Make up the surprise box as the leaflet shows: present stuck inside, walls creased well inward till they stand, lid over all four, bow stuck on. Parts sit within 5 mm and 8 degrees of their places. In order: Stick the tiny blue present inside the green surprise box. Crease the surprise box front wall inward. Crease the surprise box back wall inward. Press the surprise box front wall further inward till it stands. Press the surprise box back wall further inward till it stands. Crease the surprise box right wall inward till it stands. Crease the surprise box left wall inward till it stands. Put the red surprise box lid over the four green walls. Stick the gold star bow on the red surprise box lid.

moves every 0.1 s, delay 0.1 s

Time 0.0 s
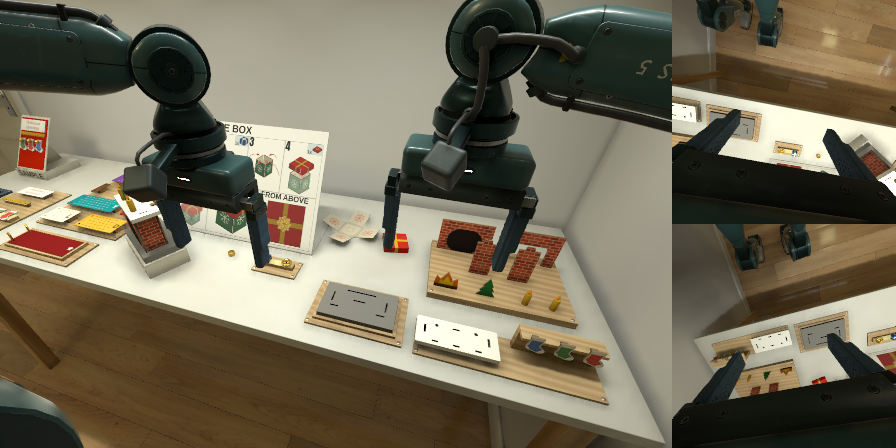C534 R531559322500600501405500532110e593516280 L464566330500600500406500533110e398502296

hold
B501502503
B504506510
B509513520
B514519530
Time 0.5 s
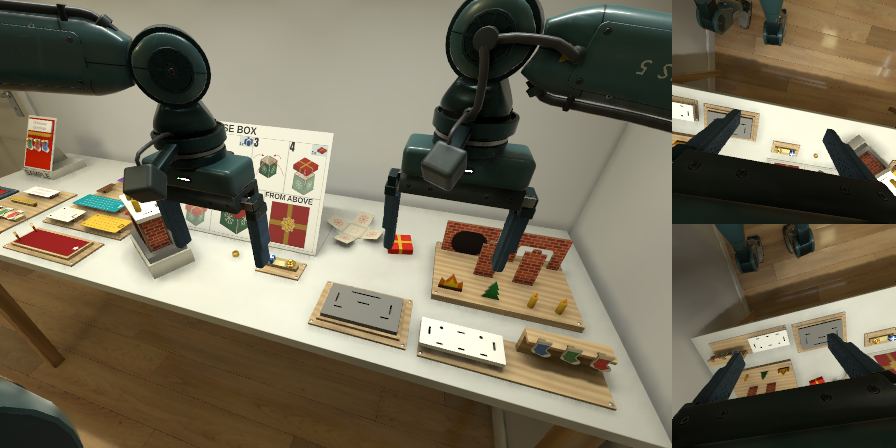C534 R531559323500600501405500532110e593516279 L464566330500600500406500533110e398502297

B518525538
B520530546
B522534551
B524537556
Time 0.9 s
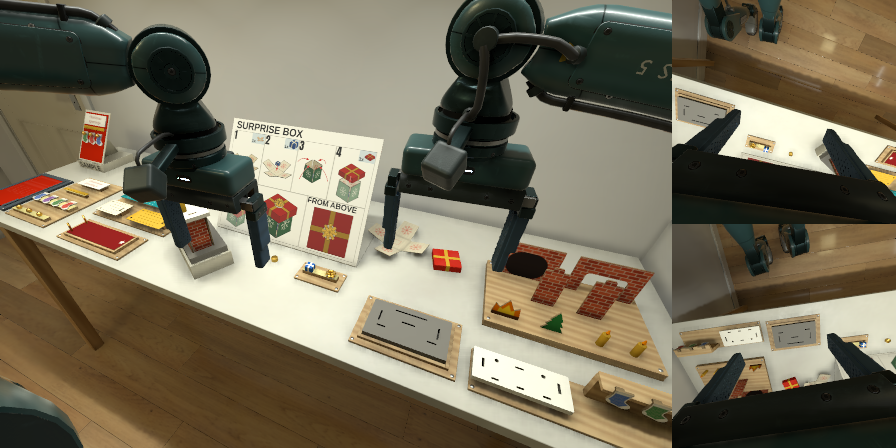C534 R531559322500600501405500532110e595516277 L464566330500600500406500533110e400502297

B525538557
B525538558
B524536555
B522533552
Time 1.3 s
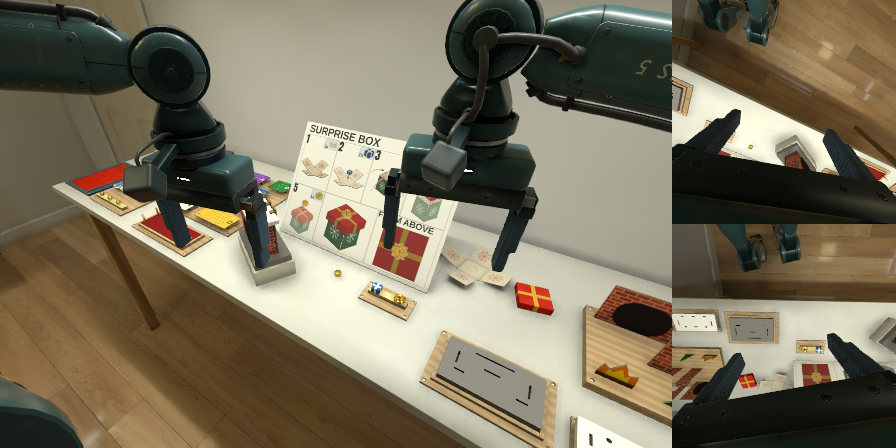C534 R531559322500600500405500532110e595516276 L464566330500600500406500533110e400502296

B520530546
B517525539
B513520531
B509513521
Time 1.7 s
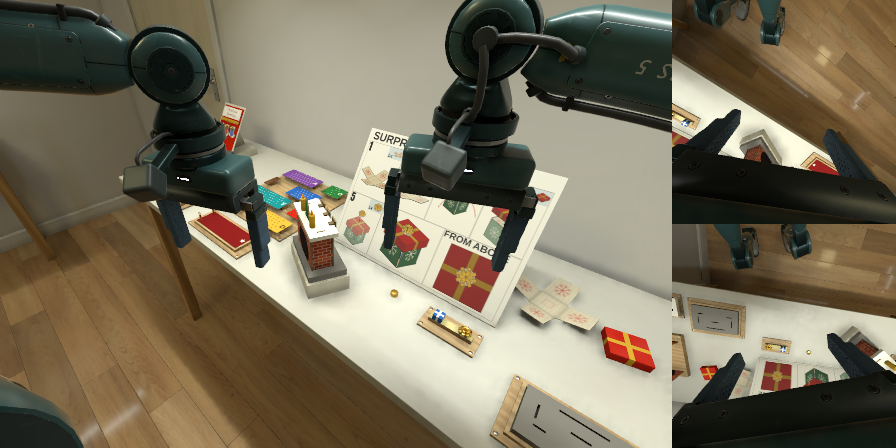C534 R531559322500600500405500532110e593516280 L464566330500600500406500533110e398502296

B505507511
hold
hold
hold
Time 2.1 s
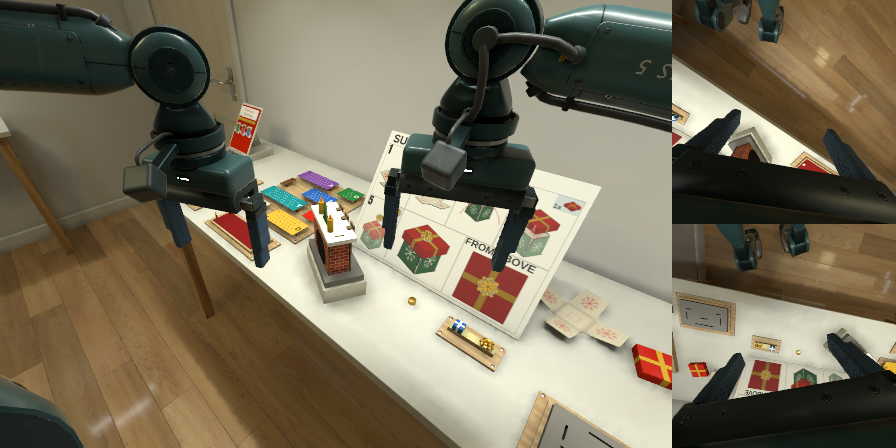C534 R531559322500600500405500532110e593516280 L464566330500600500406500533110e397502296

hold
hold
hold
R499500499500500501500
R496501498499501503500
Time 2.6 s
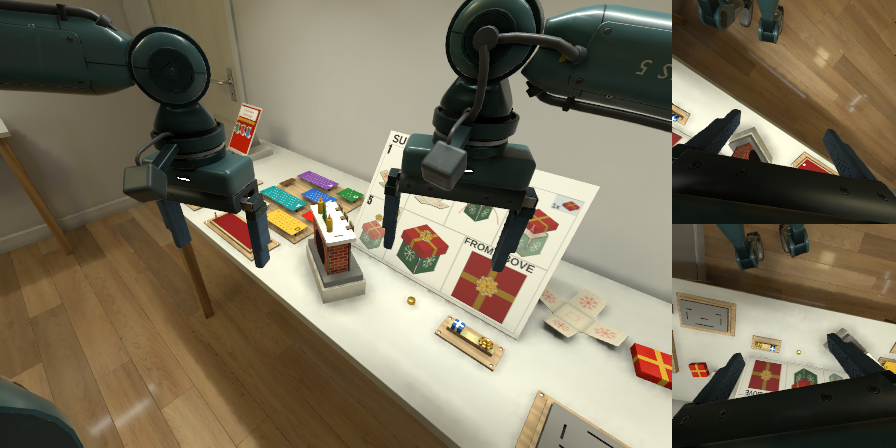C534 R531559322500600501405500532110e593516280 L464566330500600500406500533110e398502296

R492502496497503506500e502500499
R487502494496504508500e502499498
R483502492495506511500e503500498
R479501490494507514500e505502498
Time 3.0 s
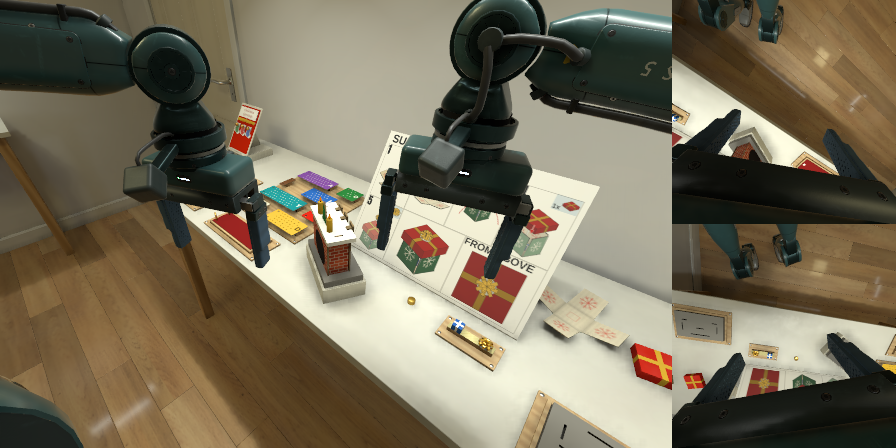C534 R528560321493600497407494535110e593516280 L464566330500600500406500533110e397502296

R475499489492509517500e507502497
R472496488490512519500e507502497
R469492488487515521500e508503496
R467487489485517523500e508503496
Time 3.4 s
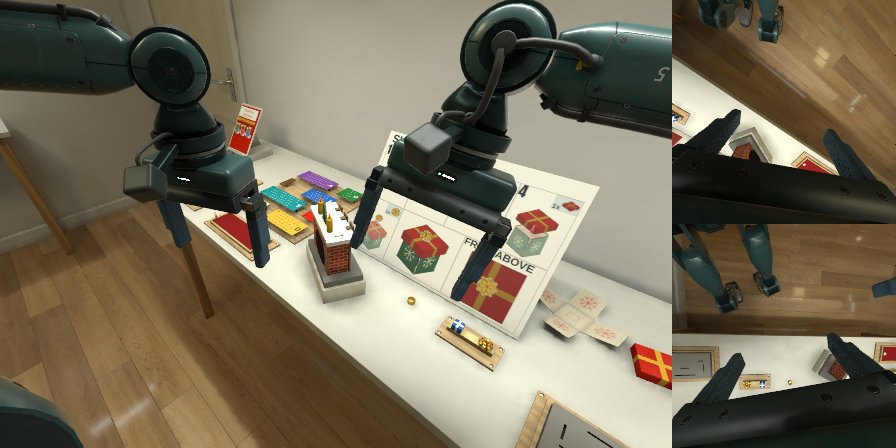C534 R518559316469594489415478548110e596517279 L464566330500600500406500533110e398502296

R466482492482519525500e509503495
R467476496480522526500e510503494
R470470502477526527500e511504494
R475465509474528527500e512505493
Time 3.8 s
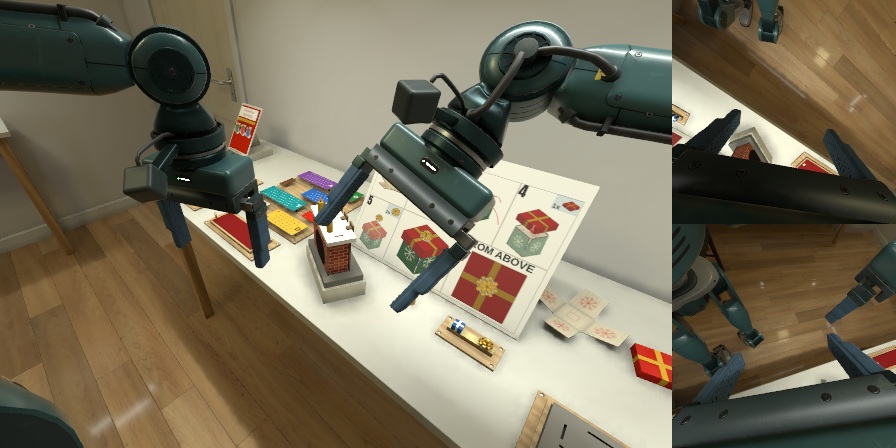C534 R506554313439577481438469572110e599518277 L464566330500600500406500533110e398502296

R480463517470530527500e512505493
R488463527467532527500e512504492
R497465536465533527500e512505492
R507470544462535527500e512506492
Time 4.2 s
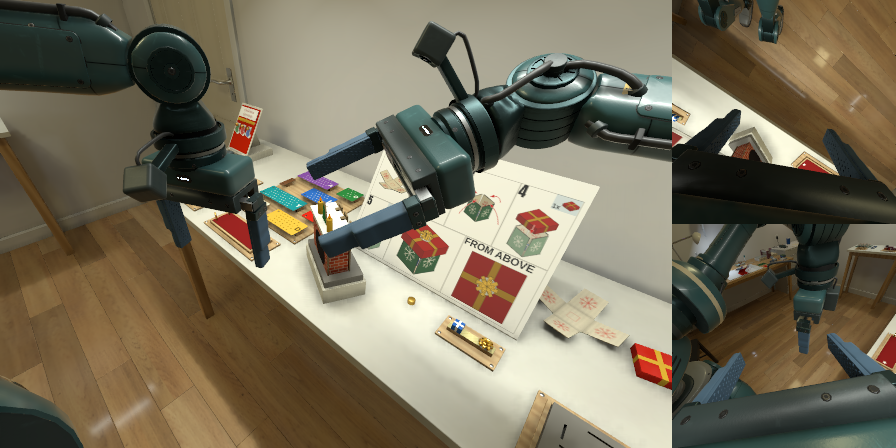C534 R495537319407536493490494599110e604519274 L464566330500600500406500533110e398502296

R518478551460536526500e512506492
R529490555458536525500e512506491
R538503555456536524500e512507491
R546518552455536523500e511506491
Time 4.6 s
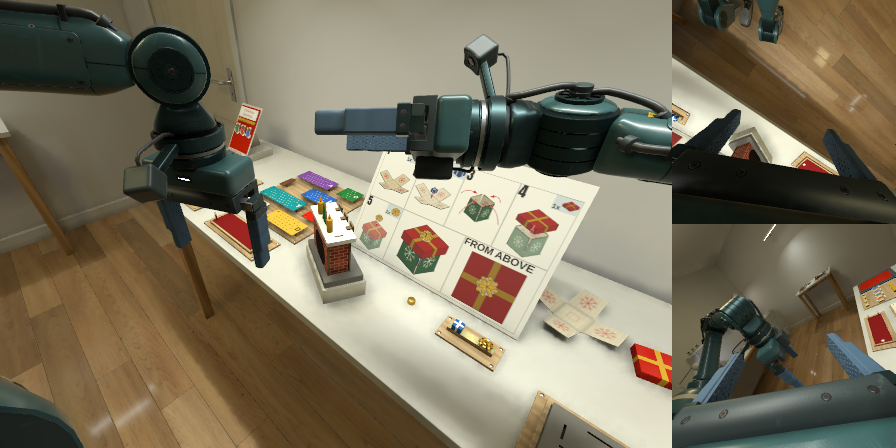C534 R502528340405507531530553580110e609521271 L464566330500600500406500533110e398502296

R552531546454536522500
R556544536454536520500
R557553524454535519500e510506491
R556560511455534517500e510505490
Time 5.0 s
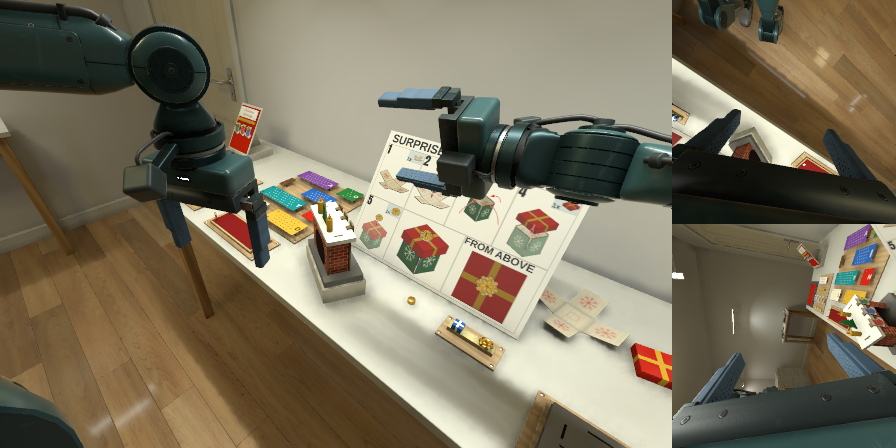C534 R523540359430515570530595510110e613523267 L464566330500600500406500533110e397502296

R552564498456532515500e509505491
R543556488459530515500e507502492
R537548481462528515500e506499492
R535542476464527512500e505497492
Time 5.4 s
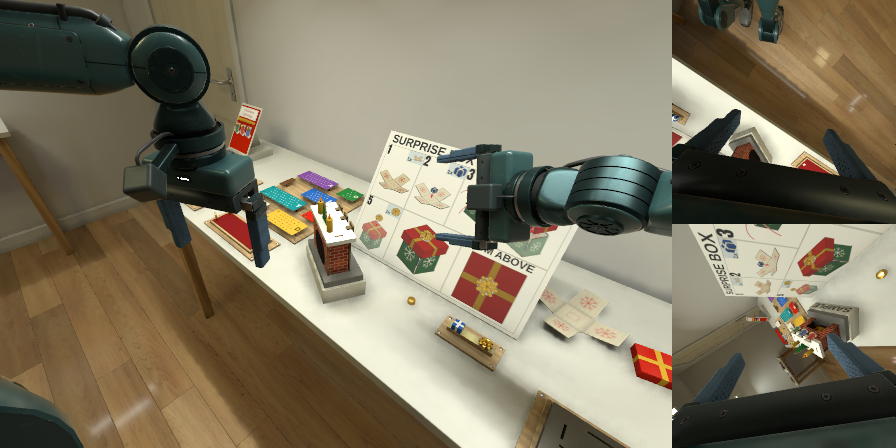C534 R544564360458549576496583444110e617525263 L464566330500600500406500533110e397502296

R534539471466525510500e505497492
R529534467469523508500e505498492
R523528466472520507500e504498493
R518523466474517506500e503498494
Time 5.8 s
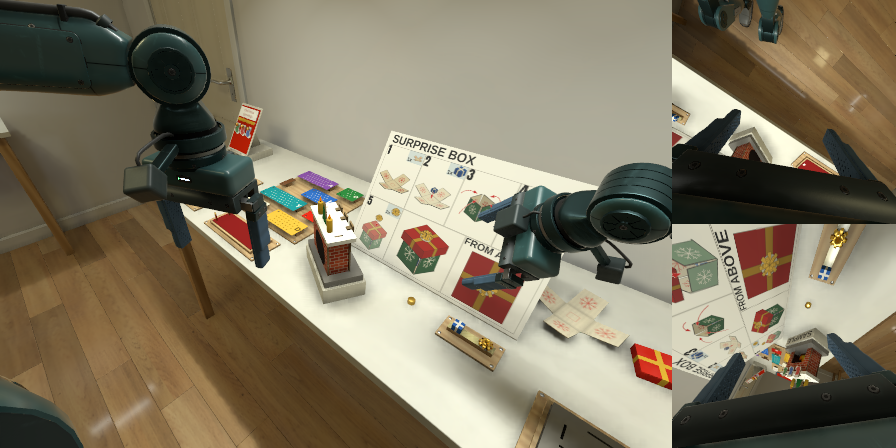C534 R558581348473577557459544420110e620525259 L464566330500600500406500533110e397502296

R514518468477515505500e503497494
R510514471480513504500
R507510475484510503500
R505507480487508503500
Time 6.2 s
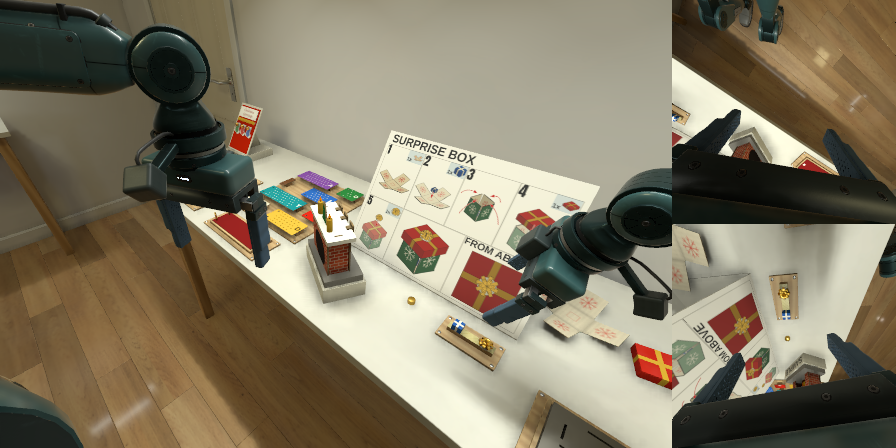C534 R564589335477591534438513422110e621524257 L464566330500600500406500533110e397502296

R503505486491505502500
R501503492494503501500
R500501496
R500500499
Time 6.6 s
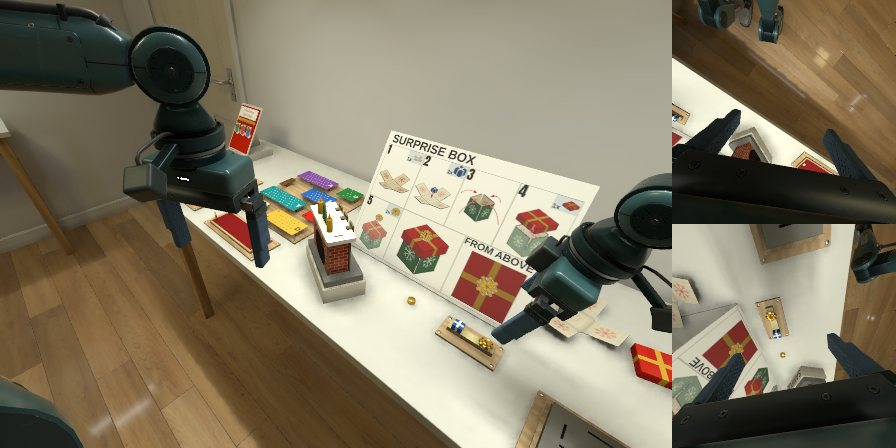C534 R566591328476594523432500427110e622524256 L464566330500600500406500533110e397502296

hold
hold
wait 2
L498500501500498500500
L494499502500496499500
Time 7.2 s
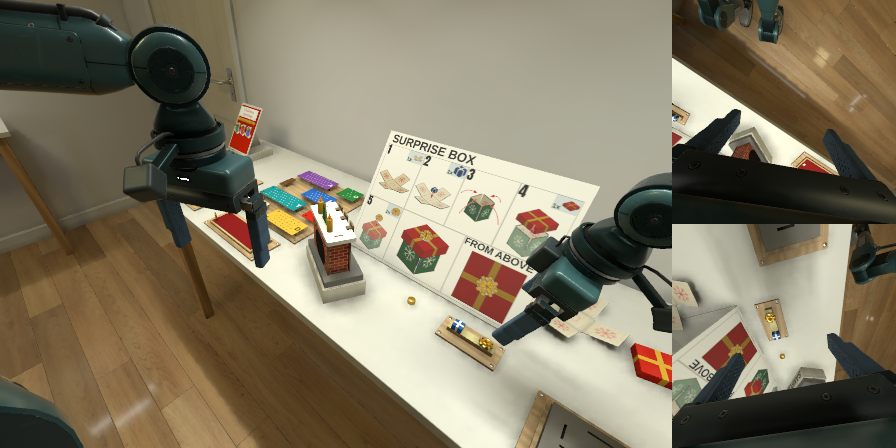C534 R566591328476595522432500427110e622524256 L464566330500600500406500533110e398502296

L491498503501494498500
L488499503501492498500e489505491
L486499503500490497500e488505489
L484499504500489496500e485509487
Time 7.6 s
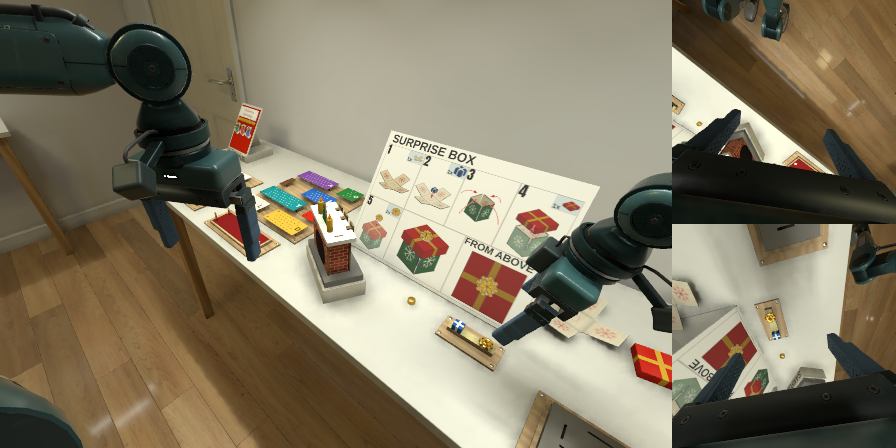C534 R566591328476595522432500427110e622524256 L460566331502600501403502524110e394504294

L482500504500487496500e483513486
L480502503499486495500e482516486
L481503502499485494500e482518485
L483505501498484493500e482523486
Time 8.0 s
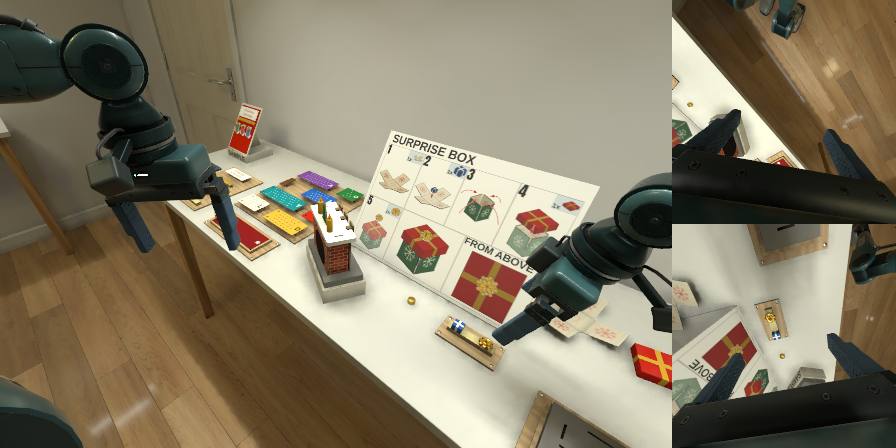C534 R566591328476595522432500427110e622524256 L453566332508600501401508507110e387509288

L485508500497484492500e482528487
L488510500496484491500e483532489
L493512499495485491500e486533492
L499514498494486490500e489536495
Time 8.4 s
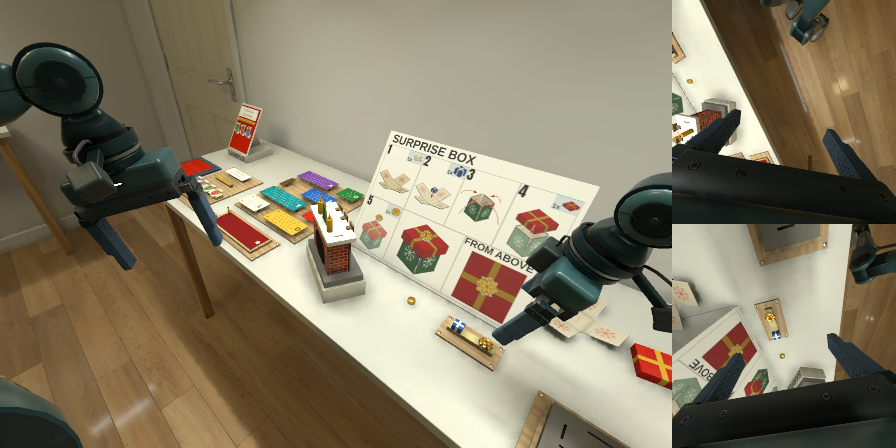C534 R566591328476595522432500427110e622524256 L447569333522598500404521481110e380521283

L505515498493488490500e492537499
L512516498493490489500e496541505
L519516497492492490500
L526515496492494490500e506540515
